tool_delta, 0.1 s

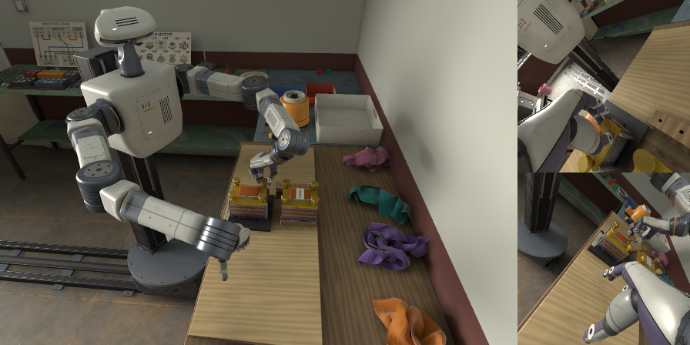R -88 665 514, 0 100 0, 11 0 99, 96, tips 15 -10 123, 24 103 125, 6 105 125, -10 40 66, -21 39 60. L 8 672 833, -2 100 0, 84 2 -55, 17, tips 16 -29 124, 25 -61 126, 6 -61 125, -11 -43 56, -22 -42 51. Base. Camera 807, -1 61 79, 100 2 0

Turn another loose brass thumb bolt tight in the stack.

R501501500t500500500i500502500m500500500r500500500l500500500 L500500500498501458501t499502500i500498500m500497500r500500500l500500500 B500500500
